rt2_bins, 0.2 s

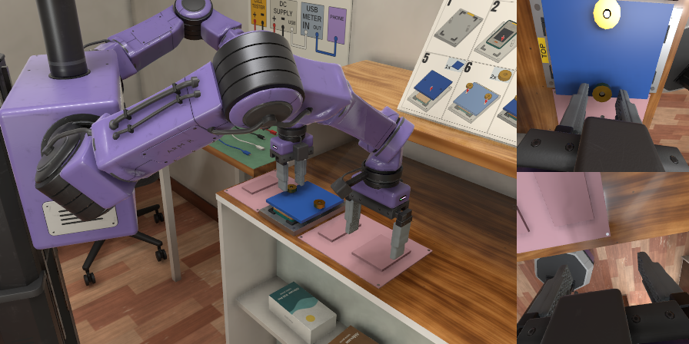R 548 -213 116, 0 0 -100, 42 -91 0, 94. L 499 126 63, 0 -1 -100, -95 -30 0, 40. Base. Camera 154 -894 654, 22 86 -46, 97 -26 -2

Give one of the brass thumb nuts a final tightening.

0 128 128 128 128 128 128 0 128 129 123 129 128 173 146 128 128 128
